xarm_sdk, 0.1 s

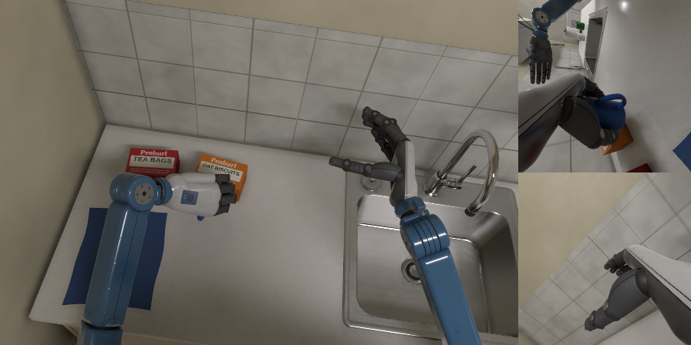R 769 15 332, 47 88 -7, 87 -45 19, 134, tips 21 -11 176, 30 144 178, 6 145 178, -18 145 173, -40 144 148. L 698 360 83, 65 -6 -76, 10 100 0, 69, tips 22 -21 177, 30 -113 178, 6 -110 178, -18 -106 173, -39 -109 155. Camera 91 219 1166, 55 1 -84, 12 -99 7
right.set_servo_cartesian([769.5, 15.2, 332.3, 111.4, -78.3, 130.7])
right.set_gripper_position(835)
right.move_thumb(21.5, -11.1, 176.2)
right.move_index(29.8, 143.6, 178.0)
right.move_middle(5.7, 144.6, 177.9)
right.move_ring(-17.7, 144.9, 172.7)
right.move_little(-39.9, 144.1, 147.5)
left.set_servo_cartesian([698.1, 360.4, 82.8, 179.9, 40.6, 174.4])
left.set_gripper_position(431)
left.move_thumb(21.7, -21.2, 176.6)
left.move_index(29.8, -113.1, 177.8)
left.move_middle(5.7, -110.2, 177.8)
left.move_ring(-17.5, -105.5, 172.6)
left.move_little(-39.2, -108.5, 154.9)

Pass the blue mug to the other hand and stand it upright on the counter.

right.set_servo_cartesian([768.4, 39.3, 318.5, 140.7, -83.0, 105.8])
right.set_gripper_position(725)
right.move_thumb(21.5, -1.1, 176.2)
right.move_index(29.8, 133.6, 178.0)
right.move_middle(5.7, 134.6, 177.9)
right.move_ring(-17.7, 134.9, 172.7)
right.move_little(-39.8, 138.5, 150.5)
left.set_servo_cartesian([694.9, 360.1, 101.2, 183.3, 40.5, 177.7])
left.set_gripper_position(339)
left.move_thumb(22.4, -49.0, 172.3)
left.move_index(28.8, -93.9, 174.9)
left.move_middle(6.3, -102.8, 176.5)
left.move_ring(-17.6, -105.7, 172.6)
left.move_little(-39.2, -108.3, 154.9)
